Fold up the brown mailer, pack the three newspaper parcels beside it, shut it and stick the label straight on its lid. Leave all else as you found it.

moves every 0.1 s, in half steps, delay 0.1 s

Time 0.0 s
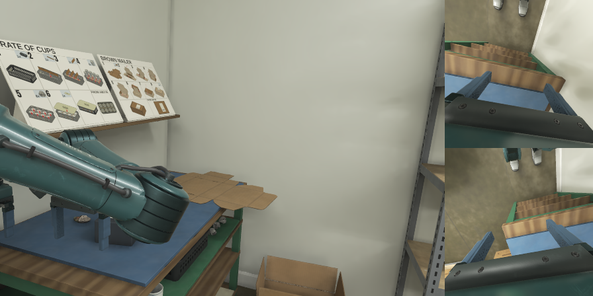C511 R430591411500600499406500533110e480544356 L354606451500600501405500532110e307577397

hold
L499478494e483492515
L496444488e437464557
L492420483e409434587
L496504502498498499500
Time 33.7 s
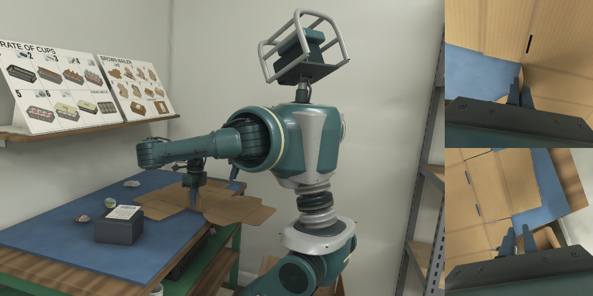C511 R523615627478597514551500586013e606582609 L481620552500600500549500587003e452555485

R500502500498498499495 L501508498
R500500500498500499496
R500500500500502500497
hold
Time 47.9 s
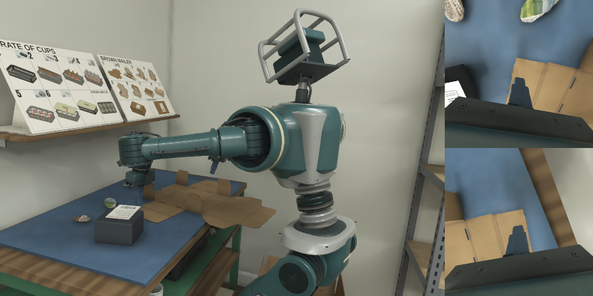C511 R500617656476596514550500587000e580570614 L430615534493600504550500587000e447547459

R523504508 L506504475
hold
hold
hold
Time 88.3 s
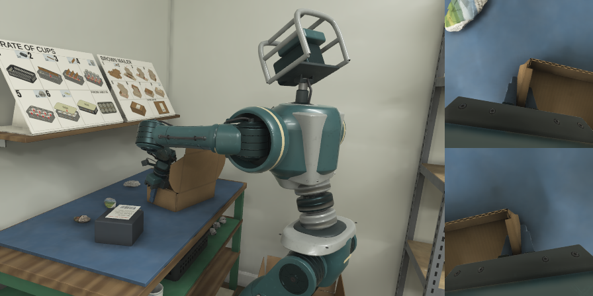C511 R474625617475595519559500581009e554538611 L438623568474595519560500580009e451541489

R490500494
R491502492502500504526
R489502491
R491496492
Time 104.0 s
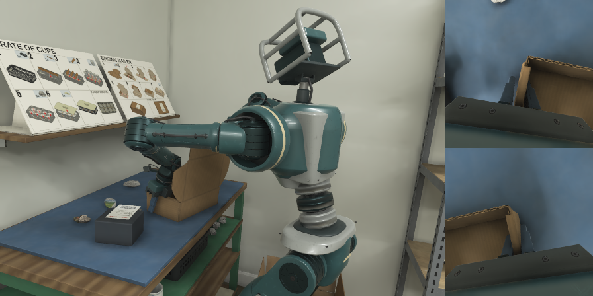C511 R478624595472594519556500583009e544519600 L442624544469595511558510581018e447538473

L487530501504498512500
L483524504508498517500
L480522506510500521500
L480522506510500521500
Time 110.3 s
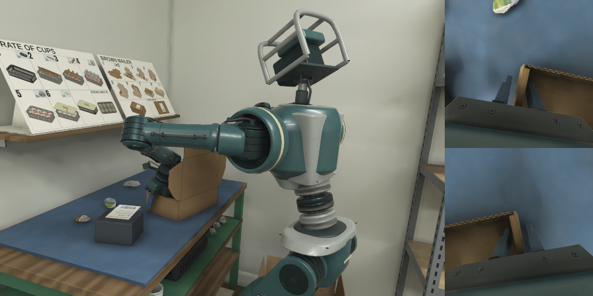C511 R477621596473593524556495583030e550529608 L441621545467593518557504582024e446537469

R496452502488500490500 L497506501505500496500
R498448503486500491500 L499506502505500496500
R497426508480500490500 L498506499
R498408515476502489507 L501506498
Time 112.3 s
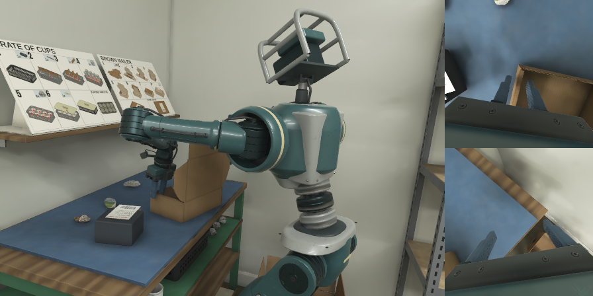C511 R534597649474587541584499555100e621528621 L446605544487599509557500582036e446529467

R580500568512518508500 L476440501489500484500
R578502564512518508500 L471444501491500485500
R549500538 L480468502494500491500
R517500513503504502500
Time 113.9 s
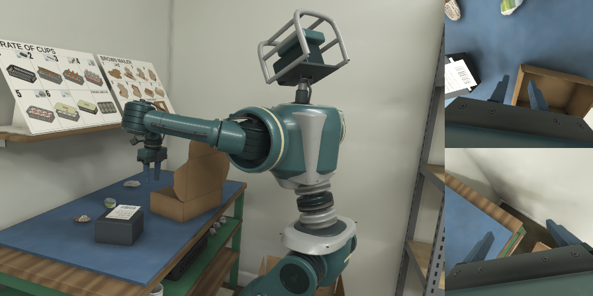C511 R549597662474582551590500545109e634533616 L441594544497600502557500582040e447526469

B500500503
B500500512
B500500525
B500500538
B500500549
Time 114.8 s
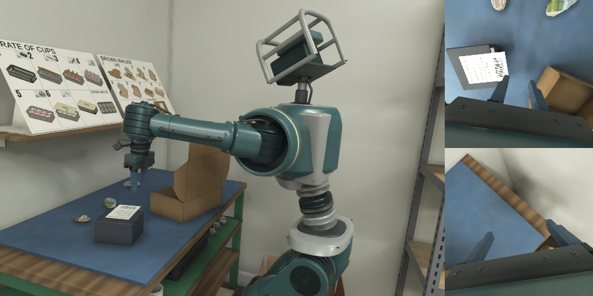C511 R512597652463582544577500564109e601533628 L433594513497600502537500593040e458526438

B500500578
B500500577
B499500572
B499500567
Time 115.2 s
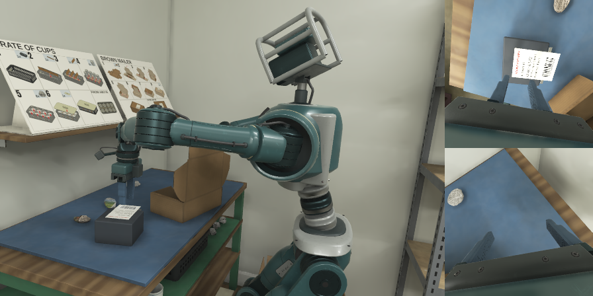C511 R482597637456582536563500578109e578533631 L432595485496600501518500598040e469526419

B500500557
B500500547
B500500536
B500500524
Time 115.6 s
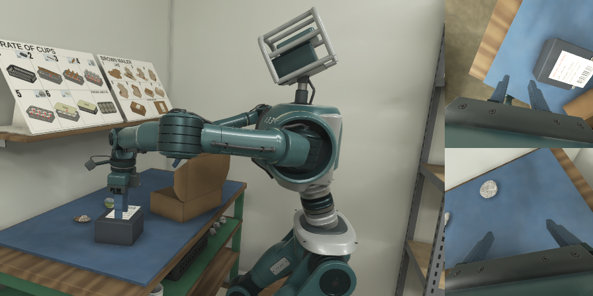C511 R457597618450582527547500588109e550532630 L437595459496600500499499600040e487526400

B500500510
L499500502
hold
hold
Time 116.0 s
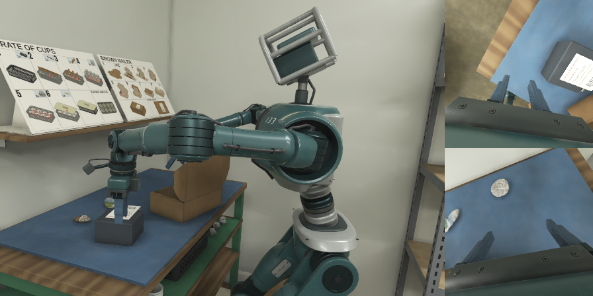C511 R453597615449582525544500590109e548533630 L438594455496600500496500600040e489526399

hold
R458502506502498504500
R416506513504498509500
R397514513505496510500
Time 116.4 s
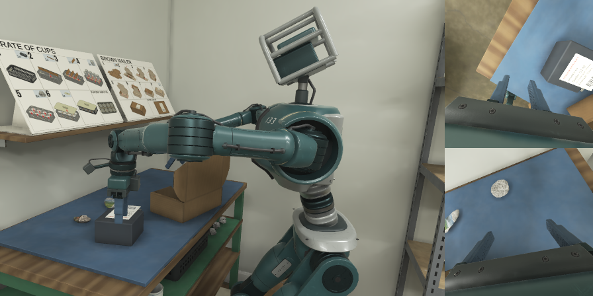C511 R450597615448581526544500590109e546532629 L438594455496600500496500600040e489526399

R399522514506496513500
R404530513506496513500e422500467
R404538513505498510500
R404538513505498510500
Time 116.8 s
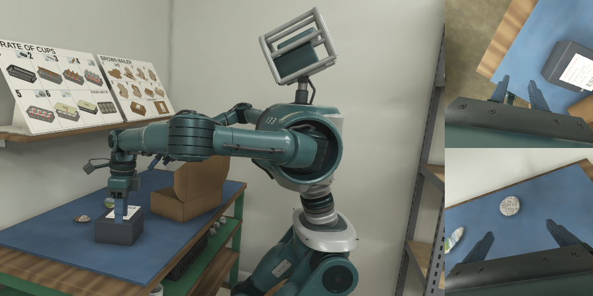C511 R429602618441576527541500591109e528531623 L438594455496600500496500600040e489526399

R413538511505496510500
R445526508
hold
R497500501499500502500
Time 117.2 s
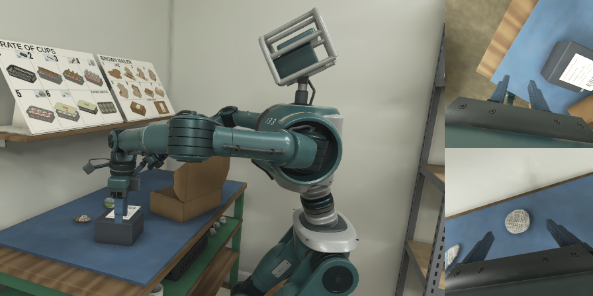C511 R412610621436571528540499592109e514536615 L438595455496600500496500600040e489526399

hold
R500500500
hold
R497504501501500503500
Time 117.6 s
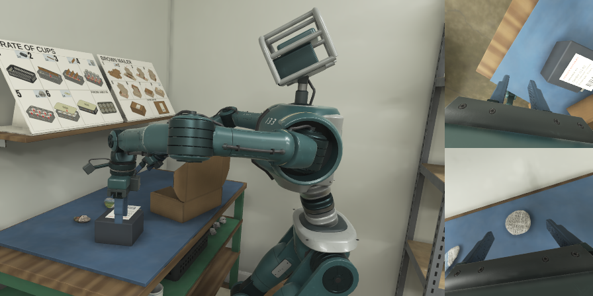C511 R412610621435571528540500592109e514536615 L438595455496600500496500600040e489526399

R479528503503500507500
R463556505505500510500
R458562506505500510500
R460554510504502509500e460546455
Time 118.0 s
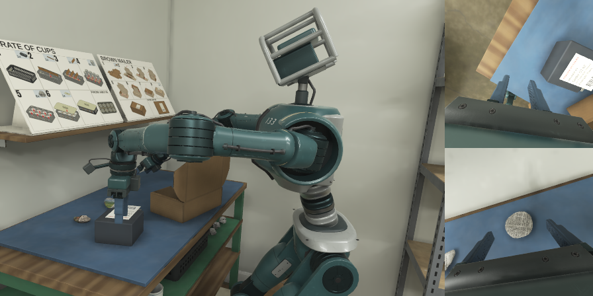C511 R408615621432568529540500592109e511541612 L438594455496600500496500600040e489526399

R461544513
R465534514
R477518509
hold
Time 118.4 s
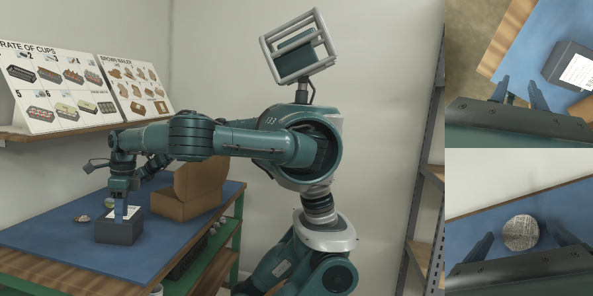C511 R399626624430564531540500592109e502551600 L438595455496600500496500600040e489526399

hold
R500500500500500500497
hold
hold
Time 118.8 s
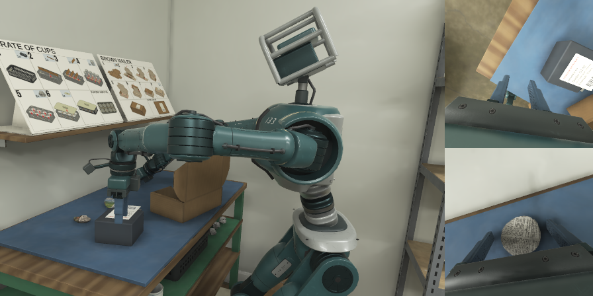C511 R399626624430564531540500592106e502551600 L438594455496600500496500600040e489526399

R500500500500500500497
hold
R500500500500500500497
hold
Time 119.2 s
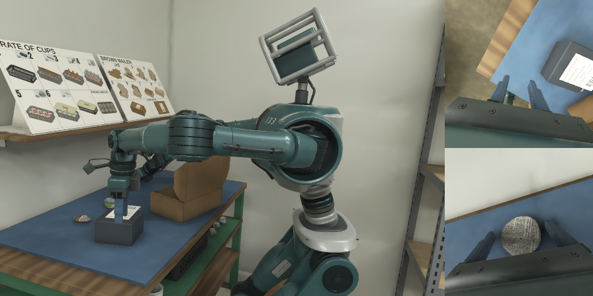C511 R399626624430564531540500592100e501551600 L438594455496600500496500600040e489526399

R500500500500500500497
hold
R500500500500500500497
hold
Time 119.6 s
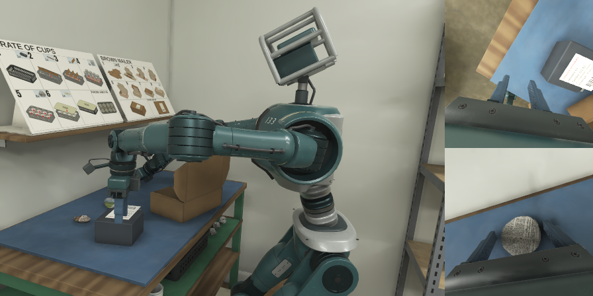C511 R399626624430564531540500592097e501551600 L438594455496600500496500600040e489526399

R500500500500500500497
hold
R500500500500500500497
hold
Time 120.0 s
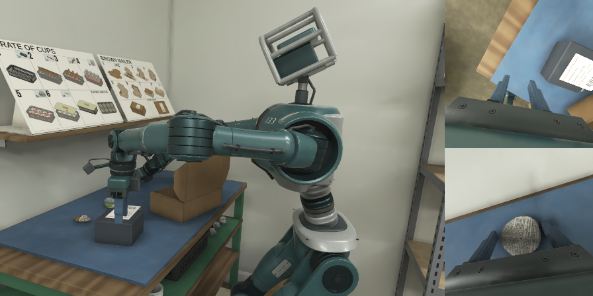C511 R399626624430564531540500592091e501551600 L438594455496600500496500600040e489526399

R500500500500500500497
hold
R500500500500500500497
hold
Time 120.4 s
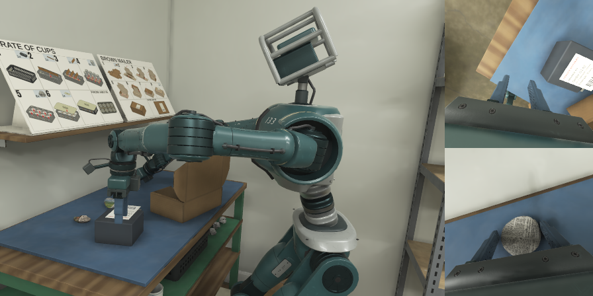C511 R399626624430564531540500592085e501551600 L438594455496600500496500600040e489526399

R500500500500500500497
hold
R500500500500500500497
hold
R500500500500500500497
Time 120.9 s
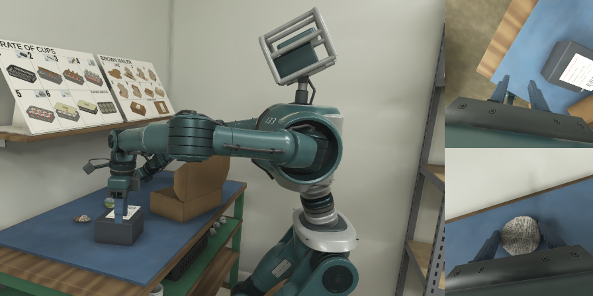C511 R399626624430564531540500592078e501551600 L438594455496600500496500600040e489526399

hold
R500500500500500500497
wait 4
R502500501
hold
R501500503
hold
hold
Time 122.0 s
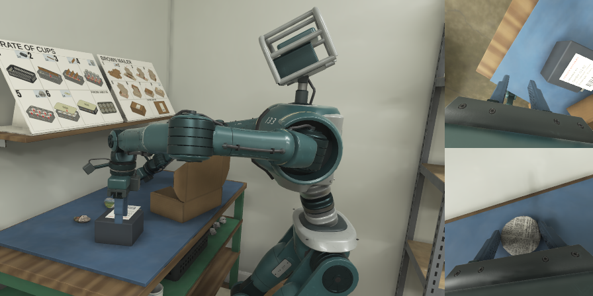C511 R399626625430564531540500592078e502551600 L438594455496600500496500600040e489526399

R509466494498500499500
R520432487498500496500
R534420479495502492500
R551434468492504486500
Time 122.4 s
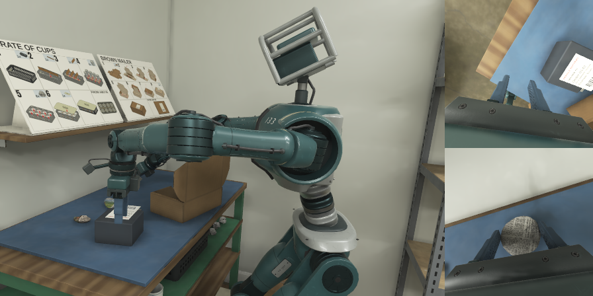C511 R403615622432567530541501591078e506542608 L438594455496600500496500600040e489526399

R568450456490504482500e543440541 Le500498500
R582458445488504478500e545446538
R591464442487506475500e547458534
R592464440487506475500e547462530
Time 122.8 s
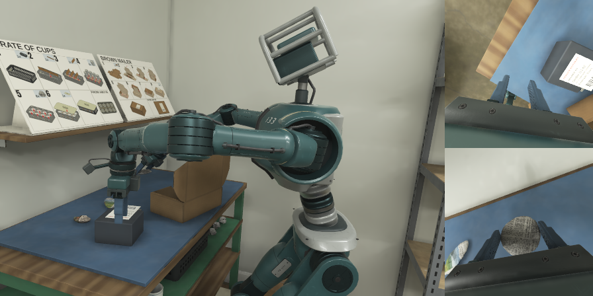C511 R419605612443578526544502590078e516531616 L438594455496600500496500600040e489526399

R594464439487506475500
R592464440487506475500
R594464439487506475500
R592466440486504477500
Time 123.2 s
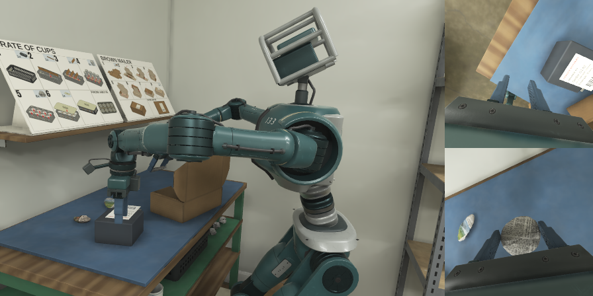C511 R438598599458588521549502587078e524526621 L438594455496600500496500600040e489526399

R594476439486504477500e529486514
R597486436486506474500e522486509
R599498437487506473500e516492505
R599506437487506473500e515502507
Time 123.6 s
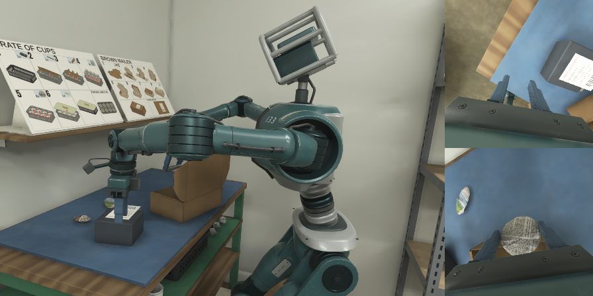C511 R458594586475596513552502585078e530524623 L438595455496600500496500600040e489526399

R600508436486506474500e511502505
R598508435486506474500e506498502
R598508435486506474500
R592506440487506475500
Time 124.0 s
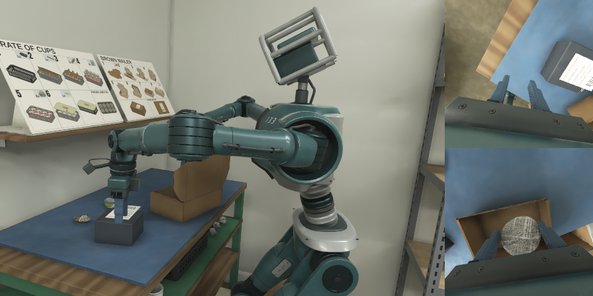C511 R476595574490599505556501583078e532524624 L438595455496600500496500600040e489526399

R561504463492504483500
R523502486
hold
hold
